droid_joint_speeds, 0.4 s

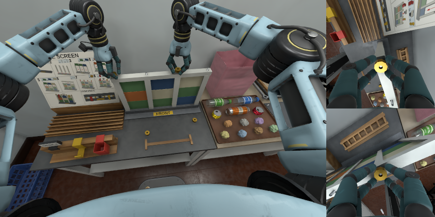R joints 103 20 -96 61 -78 94 -23, 581 -127 323, 0 0 -100, -43 -90 0, 17, tips 18 -17 131, 19 17 131, -19 17 131, -19 -17 131. L joints 96 27 -84 66 -89 100 24, 580 171 323, 0 0 -100, 97 -25 0, 18, tips 18 17 131, 19 -17 131, -19 -17 131, -19 17 131. Torso joints 751. Base. Head -6 55. Camera 128 -8 660, 57 -6 -82, -11 -99 0

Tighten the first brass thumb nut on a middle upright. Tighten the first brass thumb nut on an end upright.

[-0.02, 0.01, 0.04, 0.01, -0.04, 0.02, -2.23, 0.85, 0.000, 0.000, 0.000, 0.000, 0.000, 0.000, 0.000, 0.000, 0.000, 0.000, 0.000, 0.000, 0.04, -0.01, -0.06, -0.02, 0.06, -0.02, 2.21, 0.84, 0.000, 0.000, 0.000, 0.000, 0.000, 0.000, 0.000, 0.000, 0.000, 0.000, 0.000, 0.000, -0.001, 0.000, 0.000, 0.000, 0.00, 0.00]
